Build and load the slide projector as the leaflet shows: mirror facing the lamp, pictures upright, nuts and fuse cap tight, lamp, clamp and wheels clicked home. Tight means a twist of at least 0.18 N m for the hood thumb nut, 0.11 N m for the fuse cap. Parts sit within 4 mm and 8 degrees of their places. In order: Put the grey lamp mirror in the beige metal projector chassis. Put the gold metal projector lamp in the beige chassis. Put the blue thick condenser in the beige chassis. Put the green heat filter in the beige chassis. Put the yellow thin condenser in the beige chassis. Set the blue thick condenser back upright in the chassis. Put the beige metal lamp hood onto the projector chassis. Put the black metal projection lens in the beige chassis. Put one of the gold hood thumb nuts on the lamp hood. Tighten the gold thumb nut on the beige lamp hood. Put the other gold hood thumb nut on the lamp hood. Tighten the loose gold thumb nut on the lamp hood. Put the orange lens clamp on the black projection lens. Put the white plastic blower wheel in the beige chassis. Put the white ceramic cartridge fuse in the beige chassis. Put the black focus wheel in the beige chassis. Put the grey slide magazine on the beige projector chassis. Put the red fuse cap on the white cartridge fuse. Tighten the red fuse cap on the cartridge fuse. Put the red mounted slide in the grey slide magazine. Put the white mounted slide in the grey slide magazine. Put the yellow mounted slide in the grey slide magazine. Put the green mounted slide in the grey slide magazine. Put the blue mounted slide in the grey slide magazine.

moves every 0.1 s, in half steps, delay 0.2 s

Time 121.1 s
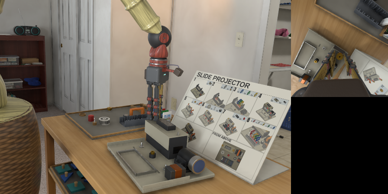C514 R513577501501600499529500596030e439436476

hold
hold
R498496499500500500500
hold
hold
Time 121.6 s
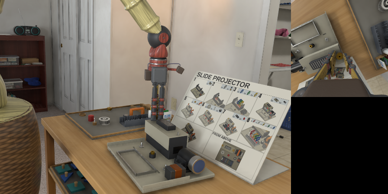C514 R513577501502600500491500600023e439436476

hold
R498498499500508500500
R498498499500546500500
R498498499500588500500
R496498499500606500500
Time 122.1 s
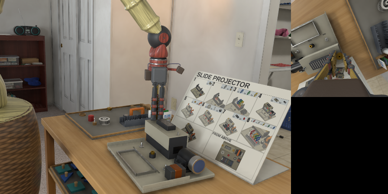C514 R513577501502600500497500600022e439436476

R496498499500608500500
R496498499502610500500
R496498499502610500500
R496498499500610500500
R496498499500610500500
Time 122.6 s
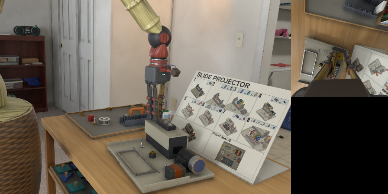C514 R513577501501600499583500556022e439437476

R496498499502610500500
R496498501502608500500
R496498501500608500500
R496498501500610500500
R496498501500610500500
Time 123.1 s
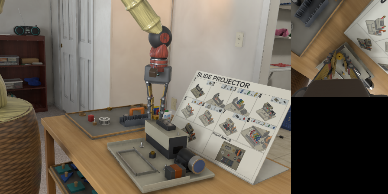C514 R513577501500600499595500467022e440437476

R496498501500610500500
R496498501500610500500
R496496501500610500500
R498498500500610500500
R498498500500610498500
